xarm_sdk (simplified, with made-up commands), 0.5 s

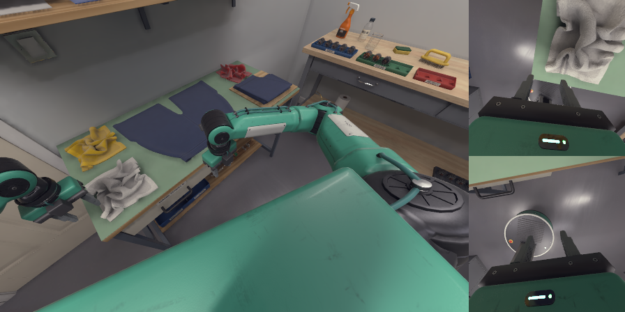R 409 -107 925, 1 0 -100, 40 -92 1, 55. L 438 336 932, 0 0 -100, 41 -91 0, 55. Base. Head -24 55. Camera 117 -24 1423, 53 -24 -81, -41 -91 0
right.set_servo_cartesian([409.3, -106.6, 925.0, 179.7, -0.3, 23.5])
right.set_gripper_position(428)
left.set_servo_cartesian([437.6, 336.5, 932.2, 179.9, -0.1, 24.2])
left.set_gripper_position(428)
base.move(0.0, 0.0, 0.0)
head.move(-24.1, 54.5)

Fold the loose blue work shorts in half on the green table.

right.set_servo_cartesian([410.4, -108.7, 924.1, 179.8, -0.3, 23.5])
left.set_servo_cartesian([438.8, 334.5, 932.3, 180.1, -0.1, 24.2])
base.move(84.2, -74.2, -0.1)
